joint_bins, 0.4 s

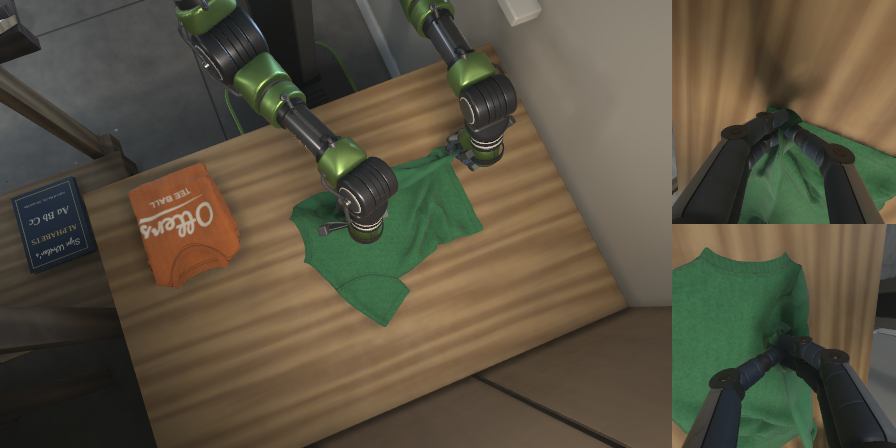R joints -16 26 72 -11 -83 -160, 584 -89 85, -38 -5 -92, -92 11 38, 0, tips 0 -8 144, 12 3 146, -12 2 147. L joints -4 14 86 -8 -76 -168, 563 197 59, -26 1 -96, 95 15 -26, 0, tips 0 6 146, 12 -3 147, -12 -4 147. Torso joints 684. Base. Camera 754 -197 973, -18 8 -98, 44 90 0

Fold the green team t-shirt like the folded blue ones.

132 145 86 136 145 118 0 128 128 128 128 128 128 128 128 128 128 142 101 129 125 128 0 128 128 128 128 128 128 128 128 128 128 128 128 128
